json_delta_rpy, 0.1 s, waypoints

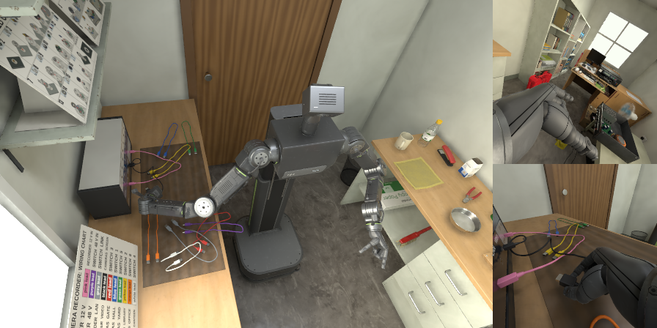R -126 -688 41, -55 -40 -73, -59 81 -1, 8, tips 12 24 105, 13 51 105, 6 38 54, -8 35 48, -18 35 44. L 501 180 201, 56 -74 -37, -76 -64 11, 61, tips 13 11 103, 13 -88 104, 5 -37 62, -8 -34 56, -18 -32 50. Base. Camera 788 -510 1282, -61 22 -76, 25 97 8

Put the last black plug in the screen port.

{"right": {"position": {"x": -4.4, "y": 33.3, "z": 61.6}, "rotation": {"roll": 0.2, "pitch": 0.6, "yaw": 0.3}, "grip": 0.00, "thumb": {"thumb_x": 2.0, "thumb_y": 21.1, "thumb_z": -7.0}, "index": {"index_x": 3.2, "index_y": -20.0, "index_z": -8.0}, "middle": {"middle_x": 0.0, "middle_y": 0.2, "middle_z": -0.3}, "ring": {"ring_x": 0.0, "ring_y": 0.3, "ring_z": -0.4}, "little": {"little_x": 0.3, "little_y": -0.2, "little_z": 0.1}}, "left": {"position": {"x": 0.9, "y": 0.6, "z": -0.7}, "rotation": {"roll": -0.2, "pitch": 0.6, "yaw": -0.3}, "thumb": {"thumb_x": -0.1, "thumb_y": -0.3, "thumb_z": 0.1}, "index": {"index_x": 0.2, "index_y": -0.7, "index_z": 0.1}, "middle": {"middle_x": 0.0, "middle_y": 0.0, "middle_z": -0.1}, "ring": {"ring_x": -0.1, "ring_y": -0.4, "ring_z": -0.2}, "little": {"little_x": 0.2, "little_y": 0.1, "little_z": 0.1}}, "base": {"forward": 0.2, "left": 0.0, "turn_left": 0.1}}
